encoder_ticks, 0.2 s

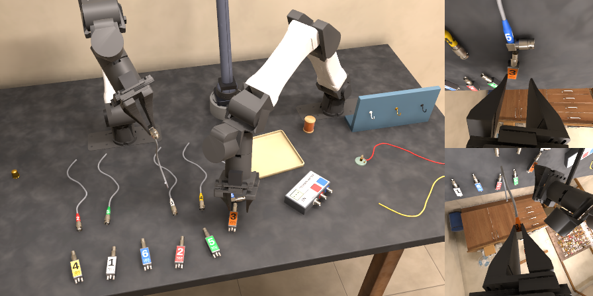R joints 5 -30 109 57 72 -2, 305 -228 243, 64 37 -67, -32 93 20, 10. L joints 51 34 80 41 107 26, 387 -53 40, 47 -12 -87, 35 94 6, 38. Camera 1065 -229 939, -69 14 -71, 20 98 0
2100,1703,3285,2694,2862,2025,10,2627,2435,2961,2519,3263,2344,38

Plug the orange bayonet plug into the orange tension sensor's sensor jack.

2100,1703,3285,2694,2862,2025,0,2627,2435,2961,2519,3263,2344,38
